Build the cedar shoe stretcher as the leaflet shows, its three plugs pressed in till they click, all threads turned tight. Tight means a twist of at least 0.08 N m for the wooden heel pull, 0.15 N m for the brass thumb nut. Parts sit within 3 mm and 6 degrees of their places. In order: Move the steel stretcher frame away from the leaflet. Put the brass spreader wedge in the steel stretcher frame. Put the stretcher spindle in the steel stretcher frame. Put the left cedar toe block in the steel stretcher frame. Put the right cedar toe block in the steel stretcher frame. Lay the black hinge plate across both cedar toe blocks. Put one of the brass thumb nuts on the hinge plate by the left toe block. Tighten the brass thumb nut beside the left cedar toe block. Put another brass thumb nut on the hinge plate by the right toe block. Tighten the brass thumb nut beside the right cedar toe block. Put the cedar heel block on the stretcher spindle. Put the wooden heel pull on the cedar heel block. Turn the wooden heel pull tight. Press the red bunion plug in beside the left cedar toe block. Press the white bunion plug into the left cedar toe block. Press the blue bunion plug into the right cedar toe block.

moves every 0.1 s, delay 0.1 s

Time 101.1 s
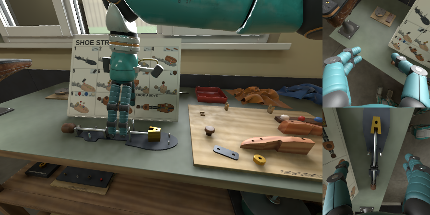C527 R477538326490599500501500400123t500428646i512569647m488569647e553485302 L401497319478579557593500536069t500544645i512457647m488457647e363462232 E493528

R521485512504489501500t500511500i500489500m500489500
R527488514508481502500t500508499i500489499m500489499
R530492515511477502500t500506500i500489500m500489500
R531494514513477501500t500505500i500489500m500488500
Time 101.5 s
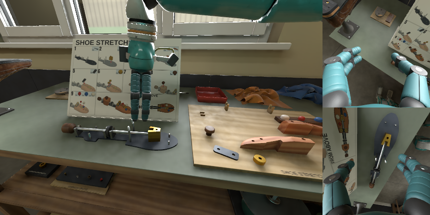C527 R488533332487599508525511404096t500441646i512554647m488554646e566482303 L401497319478579558593500536069t500544645i512457647m488457647e363462232 E493528

R532495513514478500500t500506500i500488500m500487500
R532495512515479499500t500508499i500488500m500488500
R532497511516479498500t500509499i500488500m500488500
R532498510516480496500t500509500i500488500m500488500
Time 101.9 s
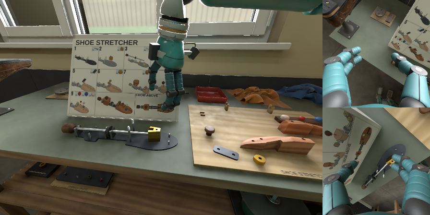C527 R502531337483595526555531422073t500450645i512540647m488540647e583479300 L401497319478579558593500536069t500544645i512457647m488457647e363462232 E493528

R533497509515480494500t500509500i500488500m500489500
R534498509515480493500t500509500i500495500m500495500
R534499508514480491500t500509500i500495500m500496500
R535499507513481489500t500512500
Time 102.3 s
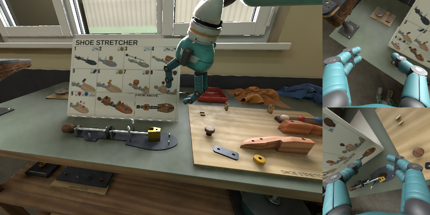C527 R517530342483589542579537451053t500460645i512531647m488531647e597476295 L401497319478579558593500536069t500544645i512457647m488457647e363462232 E493528

R534499506512481488500t500504499i500495499m500496499
R535499505511481487500t500501500i500499500m500499500
R536500504509481485500t500502500i500499500
R537500503507481484500t500513498i500492498m500492498
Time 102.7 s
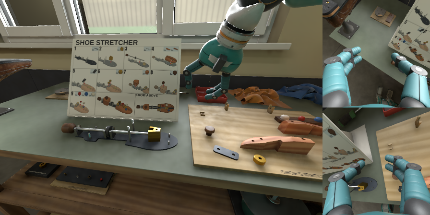C527 R532529344488585552595525482046t500465645i512528647m488529646e609471288 L401497319478579558593500536069t500544645i512457647m488457647e363462232 E493528

R535500502504481484500t500504500i500501500m500500501
R535501501502481483500t500501500m500501500e517482485
R536500500501480483500t500497501m500504501e515481485
R536500499499480483500
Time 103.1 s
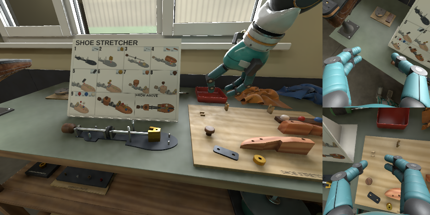C527 R548529344494585553599500512040t500471645i512528646m488528646e617464281 L401497319478579558593500536069t500544645i512457647m488457647e363462232 E493528

R535502498496480484500
R534501498494480484500
R533501497492480485500
R533502495490479487500
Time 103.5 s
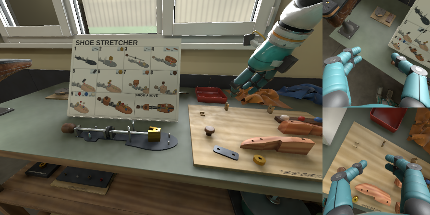C527 R564530343500590545589479542041t500470645i512529646m488528647e622458275 L401497319478579558593500536069t500544645i512457647m488457647e363462232 E493528

R532502494489479489500
R532503494488479490500
R532503493487478492500
R530503493486477493500
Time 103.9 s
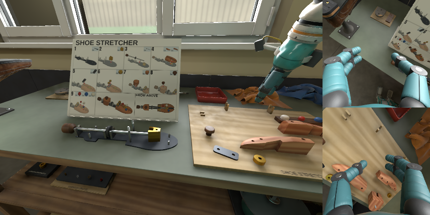C527 R578531340502596528567478571041t500470645i512529646m488528647e625455270 L401497319478579558593500536069t500544645i512457647m488457647e363462232 E493528

R529504492486477495500
R529506491486477497500
R529507490487477499500
R528509490489476500500
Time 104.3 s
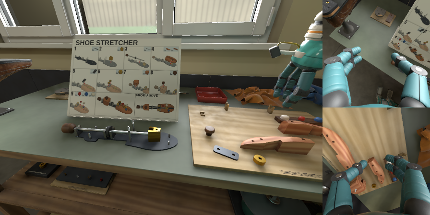C527 R591534335501600508538492592041t500470645i512529646m488528647e626455268 L401497319478579557593500536069t500544645i512457647m488457647e363462232 E493528

R524509491492478500500
R520510491495483500500
R515511493498489500500e502499497
R509513495
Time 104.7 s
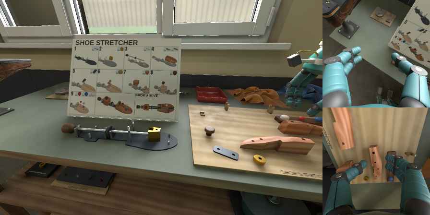C527 R600539331500600500513500599041t500470645i512529646m488528647e627456267 L401497319478579557593500536069t500544645i512457647m488457647e363463232 E493528

R504509498
hold
hold
R500500500
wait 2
R500503500
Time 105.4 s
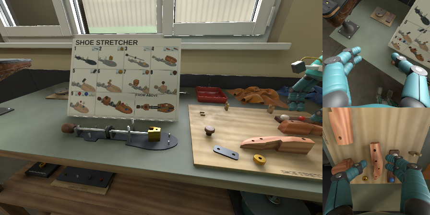C527 R601541331500600500512500599041t500470645i512529646m488528647e627456266 L401497319478579558593500536069t500544645i512457647m488457647e363462232 E493528

R500507500
R501511501
R501514501
R500515500
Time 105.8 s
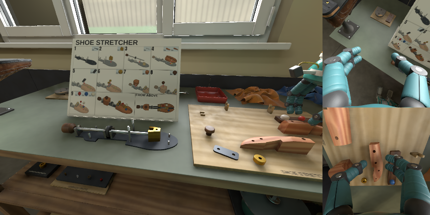C527 R601545331500600500512500599041t500470645i512529646m488528647e627458268 L401497319478579557593500536069t500544645i512457647m488457647e363462232 E493528

R500515500
R500513500
R500510500
R500506500
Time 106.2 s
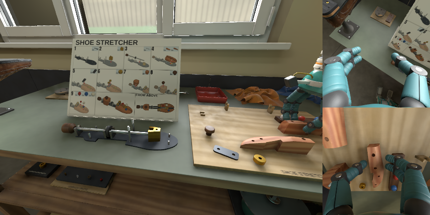C527 R601551331500600500512500599041t500470645i512529646m488528647e626460269 L401497319478579557593500536069t500544645i512457647m488457647e363462232 E493528

R500504500
R500502500
hold
Rt500504500i500496500m500496500
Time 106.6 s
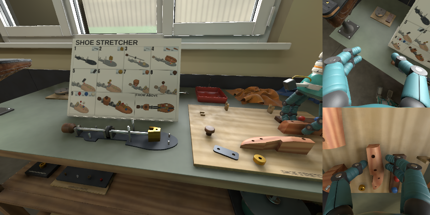C527 R601552331500600500512500599041t500470645i512529646m488528647e626461269 L401497319478579557593500536069t500544645i512457647m488457647e363462232 E493528

Ri500495500m500495500
Rt500505500m500495500
Rt500504500i500495500m500495500
Rt500504500i500495500m500495500
Rt500504500i500495500m500495500
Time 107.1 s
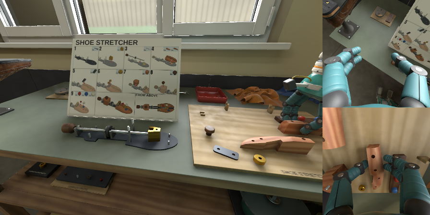C527 R601552331500600500512500599030t500476645i512523646m488523647e626461269 L401497319478579557593500536069t500544645i512457647m488457647e363462232 E493528

Rt500499500i500495500m500500499
Rt500499500i500495500m500501500
Ri500495500
Rt500504499i500499499m500497499
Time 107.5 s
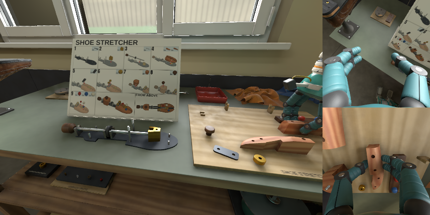C527 R601552331500600500512500599028t500475646i512518647m488522647e626461269 L401497319478579557593500536069t500544645i512457647m488457647e363462232 E493528

Rt500510497i500496498m500493498
Rt500516495i500492497m500489497
Rt500515495i500489496m500489497
Rm500488497
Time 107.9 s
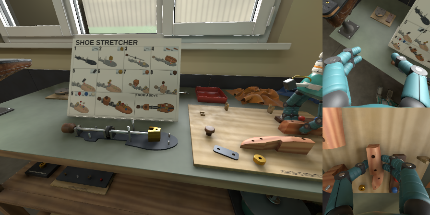C527 R601552331500600500512500599024t500478645i512518646m488521646e626461269 L401497319478579557593500536069t500544645i512457647m488457647e363462232 E493528

Ri500488496
hold
Rt500514495
R500498500
R500495500
R500492500
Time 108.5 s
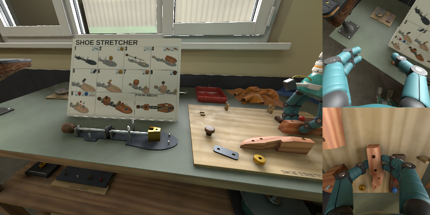C527 R601551331500600500512500599024t500478645i512517646m488521646e627460269 L401497319478579557593500536069t500544645i512457647m488457647e363462232 E493528

R500490500
R500487500
R500485500
R500485500
